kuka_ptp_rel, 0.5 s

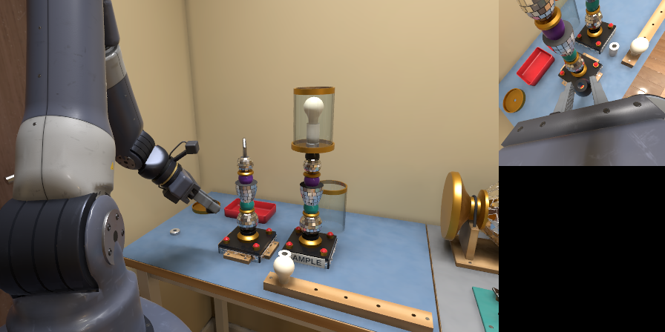R joints -32 29 118 -74 44 -47, 444 63 153, 55 -45 -71, -64 -77 -1, 33. Torso joints 461. Base. Camera -122 -348 458, 84 45 -29, 46 -89 -4

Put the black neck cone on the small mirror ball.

PTP_REL {A1 7.30, A2 -17.68, A3 -8.49, A4 18.03, A5 2.55, A6 -39.24}
GRIP(25.9)
